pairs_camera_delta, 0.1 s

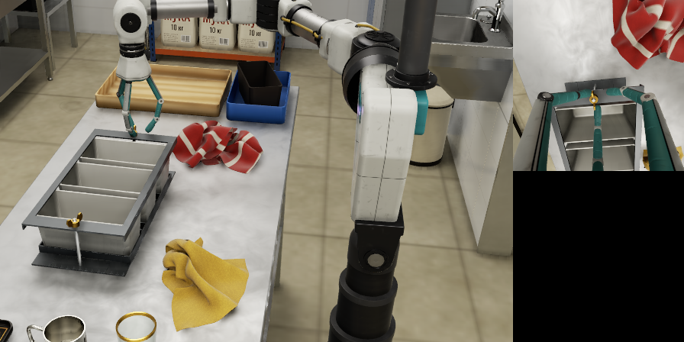R -303 -107 1716, -3 86 51, 72 37 -58, 33, tips 0 -22 198, 21 12 200, -20 10 199. Base. Camera 926, 3 -86 -51

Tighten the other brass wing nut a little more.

position x=-3 y=-4 z=+2 rotation rx=+0.9 ry=-16.7 rz=-9.5 grip=+42 thumb thumb_x=+0 thumb_y=-20 thumb_z=+0 index index_x=+15 index_y=+9 index_z=+0 middle middle_x=-34 middle_y=+6 middle_z=-1 | base forward=+0 left=+0 turn_left=+0.0
